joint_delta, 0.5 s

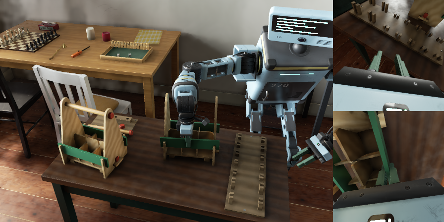R joints 134 66 -99 64 -82 92 -84, 548 -567 106, 1 8 -100, 99 -14 0, 9. L joints 112 12 -85 67 -68 45 -43, 628 -102 70, 10 -79 -61, -99 -12 0, 36. Torso joints 316. Base. Camera 1630 -624 1010, -83 -3 -56, -2 100 -2

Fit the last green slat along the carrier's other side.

R484500497502498483501491 L500498501495501502498500 B500500500
